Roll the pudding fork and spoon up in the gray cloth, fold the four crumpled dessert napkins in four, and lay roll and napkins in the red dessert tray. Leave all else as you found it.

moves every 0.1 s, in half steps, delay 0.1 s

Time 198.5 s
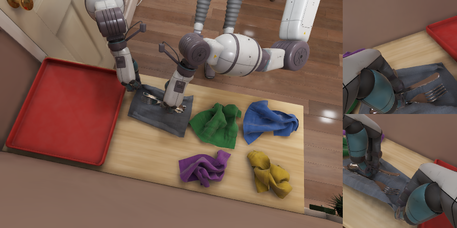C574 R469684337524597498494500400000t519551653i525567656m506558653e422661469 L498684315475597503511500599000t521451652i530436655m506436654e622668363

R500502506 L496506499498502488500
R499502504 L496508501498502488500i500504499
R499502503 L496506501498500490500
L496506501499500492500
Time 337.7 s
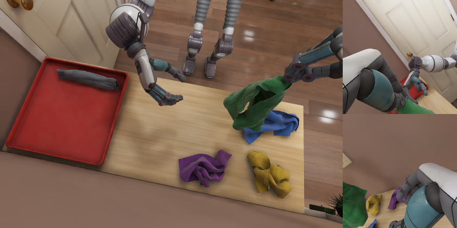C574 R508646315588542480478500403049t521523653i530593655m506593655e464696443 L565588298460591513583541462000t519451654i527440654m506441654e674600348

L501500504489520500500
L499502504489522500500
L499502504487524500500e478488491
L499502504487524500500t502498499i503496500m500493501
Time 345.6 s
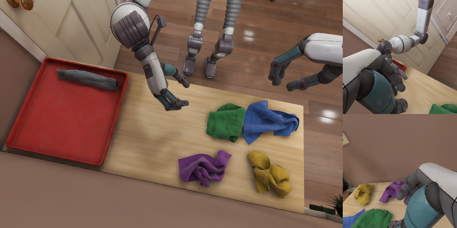C574 R513649312575565486484498401048t521524653i530592655m506592655e457688434 L571604300482598490583510445016t521460653i530423654m506424654e682589352

R511506494501496515500 L509524497506464498500
R510502492501496515500i500499500 L509520497506464498500t501502500i500498500m500498500
R508504493501498515500 L508522497506464498500
R510504492501498515500 L508524497506464498500t500502500i500498500m500498500
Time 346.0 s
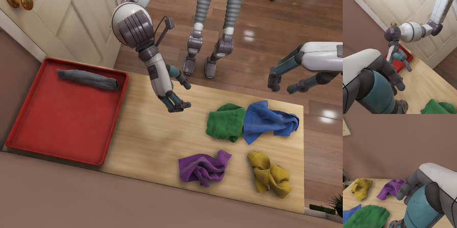C574 R515650310568572489487497401047t521524653i530592655m506592655e455685430 L573608300487599491594509468021t521463653i530421654m506422654e689589356

R510504492501496515500 L508524497506466498500
R512506493503496514500 L508524497504468499500t500502500i500498500m500498500e526494518
R510506492501496515500 L509526497504468501500e526496518
R511506494501496515500t500501500m500499500 L509526497504468501500m500498500e529498521
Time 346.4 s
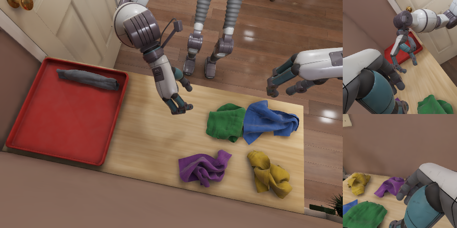C574 R517652309560579492490497401047t521524653i530591655m506592655e454681425 L575613299491599492600508495025t521465653i530419654m506419654e695588360

R511506494501496515500 L509532497507468502500t500501500e526506518
R510502492501496515500 L511530494507466502500t500502500i500499500e527500520
R510506492501496515500 L511536494507464502500m500499500
R510502492501496515500t500501500i500499500 L512534493507464502500t500502500i500498500m500499500
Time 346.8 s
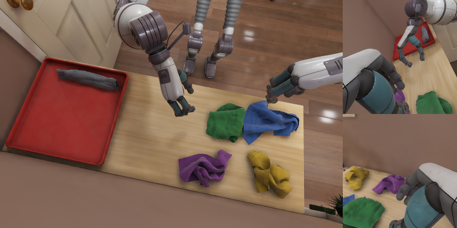C574 R518653308553585494493497400046t521525653i530591655m506591655e453679422 L577619299492600495598509516028t521466653i530418654m506418654e699589363

R511506494501496515500 L511540496507464502500
R511504494501498515500 L512540493507464502500t500501500m500498500
R510504492501498515500 L512540493507464502500i500499500m500499500
R511504494502496512500m500499500 L513542495508464504500t500501500i500499500m500498500
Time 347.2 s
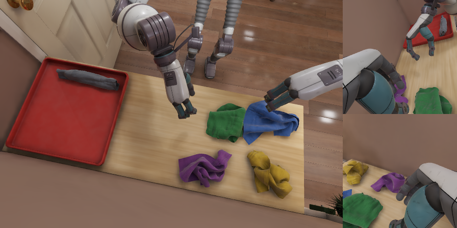C574 R520654306544590495495497400045t521525653i530591655m506591655e453675417 L579626297491600498591509540031t521468653i530416654m506417654e703589366

R511504494502496512500 L512540493508464504500m500499500e516502513
R509506495502498512500 L512540493507464502500t500502500i500499500m500499500e512502510
R511504494500498513500 L511538494505466502500i500499500m500499500e512502510
R508504493500496513500t500501500i500499500 L511542494507466502500t501502500i500498500m500499500
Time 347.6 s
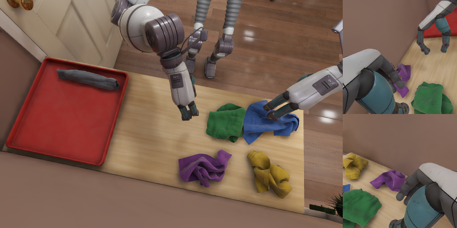C574 R521655305536593498498498400044t522525653i530590655m506590655e454673413 L582634296489599502578507562033t521468653i530415654m506415654e706590369

R509504495500496513500 L512538493507468502500m500499500
R509504495502498510500 L512538493507468502500t500502500i500498500m500498500
R509504495502498510500 L511536494505470502500t500501500m500499500
R507504495502498510500 L509534497505472502500t500501500i500499500m500498500
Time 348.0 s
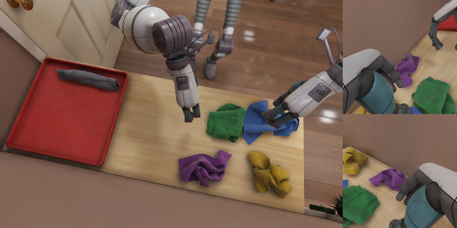C574 R523656304528596499500499400043t522526653i530590655m506590655e454671410 L584642295487599504561505579036t521470653i530413654m506414654e707592370

R507502495499498509500 L509532497504476501500t500501500m500499500
R508504497501498508500 L509528495504478501500t500502500i500499500
R506504498501498508500 L507526495504480501500m500499500e497502497
R505504496500498506500 L508524497504480501500i500498500
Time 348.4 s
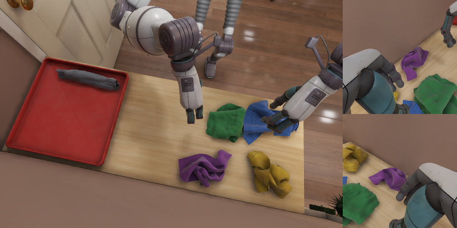C574 R524657303522598500501499400043t522526653i530590655m506590655e455669407 L586649294485599505546502589039t521472653i530412654m506412654e707595370

R505502496500498506500 L506518498503484501500m500499500
R503500497 L504512499503488501500
hold
R500502500501500502500
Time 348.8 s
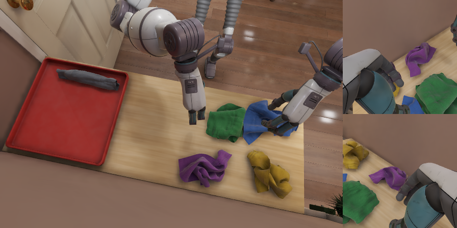C574 R525658303518598500502500400043t522526653i530590655m506590655e455668405 L587653294483598506536500593041t521473653i530411654m506411654e707596370

hold
hold
R509508501501502502500
R519516499499504504500i500501500
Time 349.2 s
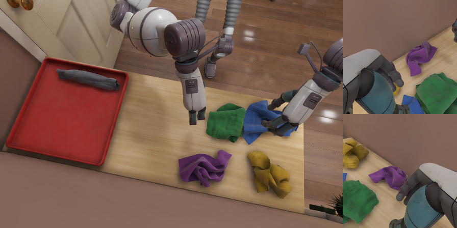C574 R525658303517599500502500400043t522526653i530590655m506590655e456668405 L587653294483598506535500594041t521473653i530411654m506411654e707596370

R530522500500506506500
R533524498500506506500t500499500m500501500
R538526499501508508500
R538530499502508510500i500501500
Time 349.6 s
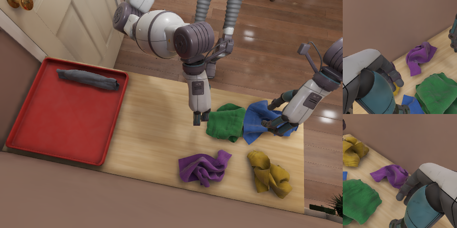C574 R529662302514599500499500400044t522526653i530590655m506590655e459670403 L587653294483598506535500594041t521473653i530411654m506411654e707596370

R540532498500508511500t500499500
R540532498499508509500t500499500m500501500
R540534498499510509500i500501500
R538534499501510508500t500499500
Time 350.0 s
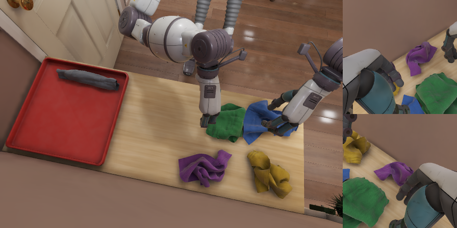C574 R537668302507600500493500400046t521525653i530591655m506591655e465672400 L587653294483598506535500594041t521473653i530411654m506411654e707596370

R533532498501508508500t500499500i500501500m500501500
R529530498500506506500
R521528499500504506500t500498500i500501500m500501500
R515528499
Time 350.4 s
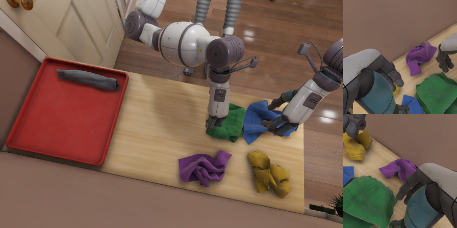C574 R544674302502600500487500401048t521524653i530592655m506592655e471674398 L587653294483598506535500594041t521473653i530411654m506411654e707596370

R508526499t500499500
R504524501
R503522501e497502510
R502522499
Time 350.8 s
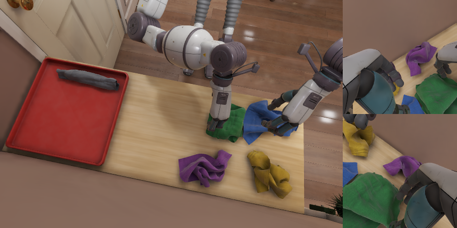C574 R546680302500600500486500401049t521523653i530593655m506593655e473676399 L587653294483598506535500594041t521473653i530411654m506411654e707596370

R502522499
R503524501
R504520499
R502518499
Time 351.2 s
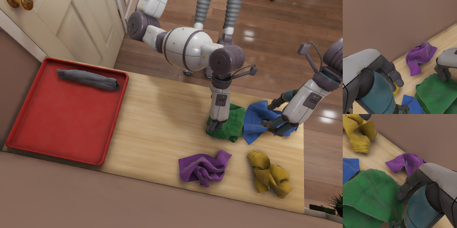C574 R546684302500600500486500401049t521523653i530593655m506593655e473677401 L587653294483598506535500594041t521473653i530411654m506411654e707595370

R502514499
R500510500
R500504500
R500502500
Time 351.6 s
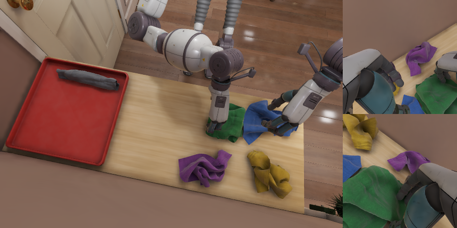C574 R547687301500600500486500401049t521523653i530593655m506593655e473678402 L587653294483598506535500594041t521473653i530411654m506411654e707595370

hold
hold
R500502500
R500504500
R500508500
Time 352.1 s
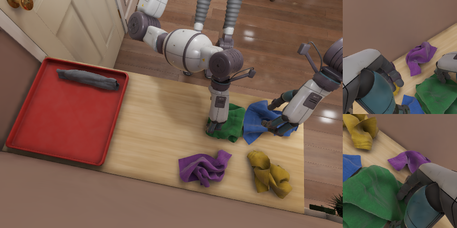C574 R547688301500600500486500401049t521523653i530593655m506593655e473678402 L587653294483598506535500594041t521473653i530411654m506411654e707595370

R500508500
R500510500
hold
Rm500501500 L499502498
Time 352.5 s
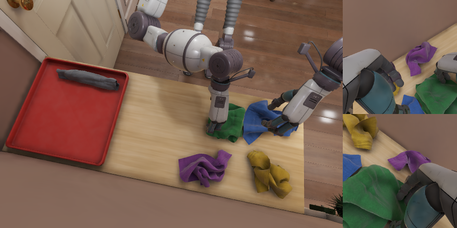C574 R547688301500600499486499401049t521523653i530592655m506592655e473678403 L587653294483598506535500594041t521473653i530411654m506411654e707595370

hold
Ri500501500
hold
Ri501502500m500501500
Rm500502500
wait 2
Rt500503500i500497500m500497500
Rt500505500i500496500m500495500
hold
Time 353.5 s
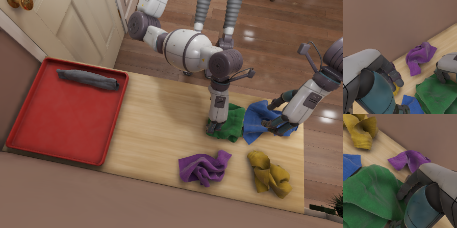C574 R547688301500600499486499401049t521523653i530592654m506593654e473678403 L587653294483598506535500594041t521473653i530411654m506411654e707595370

Rt500505500i500495500m500495500
Rt500505500m500495500
R500510500i500495500
Rt500505500i500495500m500495500
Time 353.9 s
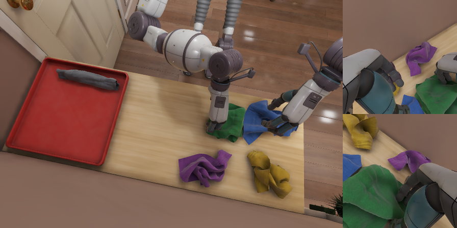C574 R547688301500600499486500401040t521527653i530588654m506586654e473678403 L587653294483598506535500594041t521473653i530411654m506411654e707595370

Rt500506500m500495500
R500508500i500495500
Rt500507499i500495500m500495500
Rt500507499i500495500m500495500
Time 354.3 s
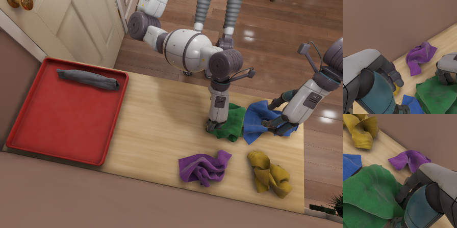C574 R547688302500600500486500401032t521530654i530583655m506581654e473678403 L587653294483598506535500594041t521473653i530411654m506411654e707595370

R500510500t500506499i500495500
Rt500504500i500495500m500495500
Rt500503500i500495500m500495500
Rt500503500i500495500m500495500
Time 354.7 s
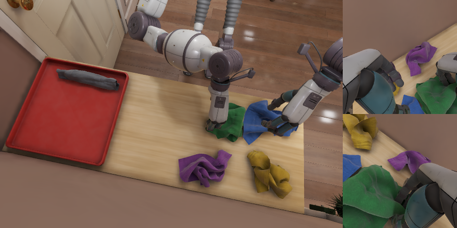C574 R547688301500600499486499401020t521537653i530579655m506575654e473678403 L587653294483598506535500594041t521473653i530411654m506411654e707595370

Rt500504500i500495500m500495500
Rt500504500i500495500m500495500
Rt500504500i500494500m500495500
Rt500504500i500494500m500495500
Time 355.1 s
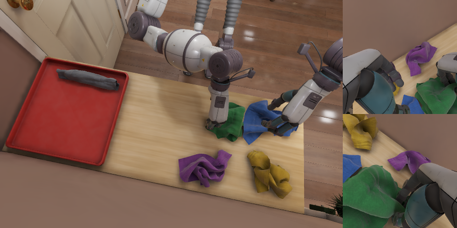C574 R547688301500600499486499401010t522540653i530573655m506569654e473678403 L587653294483598506535500594041t521473653i530411654m506411654e707595370

Rt500504500i500494500m500495500
Rt500504500i500494500m500495500
Rt500505500i500494500m500495500
R501508502t500505500i500499499
